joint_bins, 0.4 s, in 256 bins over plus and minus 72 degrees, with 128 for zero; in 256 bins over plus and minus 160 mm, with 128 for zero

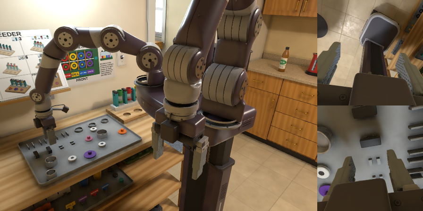R joints 31 63 15 76 0 26 -37, 450 -425 956, -1 0 -100, 12 -99 0, 55. L joints 17 -13 29 128 0 36 0, 280 255 1214, -1 0 -100, 29 -96 0, 94. Torso joints 915. Base. Camera 551 548 1538, -54 -73 -42, -81 58 3

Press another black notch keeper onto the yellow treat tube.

127 133 126 122 128 130 129 148 128 128 128 128 128 128 128 255 128 128 128 128
